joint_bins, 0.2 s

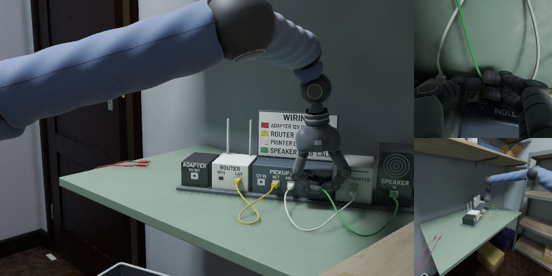R joints 114 37 -121 79 -74 16 0, 931 -380 44, 11 -3 -99, -63 77 -9, 1, tips 0 -14 158, 15 7 160, -15 12 160. Torso joints 542. Base. Camera -66 -1240 474, 58 78 -22, 80 -60 0

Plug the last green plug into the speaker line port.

128 127 129 128 128 128 129 0 128 129 128 128 127 128 128 127 128 128 128 128 128
